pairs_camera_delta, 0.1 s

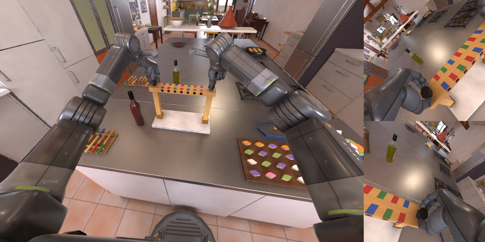R 153 -185 625, 0 70 71, 37 -66 65, 26, tips 14 26 124, 24 66 125, 6 67 125, -9 40 60, -21 39 54. L -153 -216 658, -1 71 71, -38 65 -66, 26, tips 16 -27 124, 23 -68 126, 5 -67 125, -10 -40 61, -21 -40 55. Base. Head 4 45. Camera 606, 0 -70 -71

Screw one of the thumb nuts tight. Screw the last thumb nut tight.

R: position x=+0 y=+0 z=+1 rotation rx=-0.1 ry=+14.5 rz=+14.5 grip=+1 thumb thumb_x=+1 thumb_y=-1 thumb_z=+0 index index_x=+0 index_y=+1 index_z=+0 middle middle_x=+0 middle_y=+1 middle_z=+0 ring ring_x=+0 ring_y=+0 ring_z=+2 little little_x=+0 little_y=+0 little_z=+1 | L: position x=-1 y=+0 z=+1 rotation rx=-0.1 ry=+14.8 rz=+14.2 grip=+1 thumb thumb_x=+0 thumb_y=+0 thumb_z=-1 index index_x=+0 index_y=-2 index_z=+0 middle middle_x=+0 middle_y=-1 middle_z=+0 ring ring_x=+0 ring_y=+0 ring_z=+2 little little_x=+0 little_y=+0 little_z=+2 | base forward=+0 left=+0 turn_left=+0.0 | head pan=-0.1 tilt=+0.0
